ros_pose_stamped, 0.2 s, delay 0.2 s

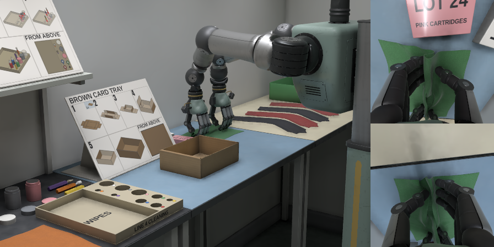R 666 -82 19, -4 -1 -100, -98 -17 4, 12, tips 0 -15 144, 23 15 147, 0 15 146, -23 14 146. L 644 80 18, -4 0 -100, 98 17 -4, 13, tips 0 15 144, 23 -15 146, 0 -16 146, -23 -16 146. Base. Camera -1010 1658 646, 71 -65 -25, -68 -74 -1
right_pose: {position: {x: 0.6658, y: -0.0818, z: 0.0186}, orientation: {x: 0.764, y: -0.644, z: -0.012, w: 0.016}}
right_gripper: {position: 0.0123}
right_thumb: {thumb_x: 0.0000, thumb_y: -0.0151, thumb_z: 0.1441}
right_index: {index_x: 0.0230, index_y: 0.0152, index_z: 0.1466}
right_middle: {middle_x: 0.0000, middle_y: 0.0149, middle_z: 0.1464}
right_ring: {ring_x: -0.0230, ring_y: 0.0143, ring_z: 0.1465}
left_pose: {position: {x: 0.6437, y: 0.0800, z: 0.0178}, orientation: {x: -0.642, y: -0.766, z: 0.012, w: 0.014}}
left_gripper: {position: 0.0132}
left_thumb: {thumb_x: 0.0000, thumb_y: 0.0151, thumb_z: 0.1436}
left_index: {index_x: 0.0230, index_y: -0.0148, index_z: 0.1462}
left_middle: {middle_x: 0.0000, middle_y: -0.0158, middle_z: 0.1463}
left_ring: {ring_x: -0.0230, ring_y: -0.0158, ring_z: 0.1461}
base: {forward: 0.0000, left: 0.0000, turn_left: 0.000}

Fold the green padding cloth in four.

right_pose: {position: {x: 0.6694, y: -0.0813, z: 0.0159}, orientation: {x: 0.764, y: -0.644, z: -0.012, w: 0.016}}
right_gripper: {position: 0.0299}
right_thumb: {thumb_x: 0.0000, thumb_y: -0.0292, thumb_z: 0.1453}
right_index: {index_x: 0.0230, index_y: 0.0196, index_z: 0.1466}
right_middle: {middle_x: 0.0000, middle_y: 0.0192, middle_z: 0.1464}
right_ring: {ring_x: -0.0230, ring_y: 0.0192, ring_z: 0.1465}
left_pose: {position: {x: 0.6475, y: 0.0808, z: 0.0147}, orientation: {x: -0.643, y: -0.766, z: 0.013, w: 0.016}}
left_gripper: {position: 0.0322}
left_thumb: {thumb_x: 0.0000, thumb_y: 0.0307, thumb_z: 0.1459}
left_index: {index_x: 0.0230, index_y: -0.0203, index_z: 0.1463}
left_middle: {middle_x: 0.0000, middle_y: -0.0205, middle_z: 0.1463}
left_ring: {ring_x: -0.0230, ring_y: -0.0207, ring_z: 0.1467}
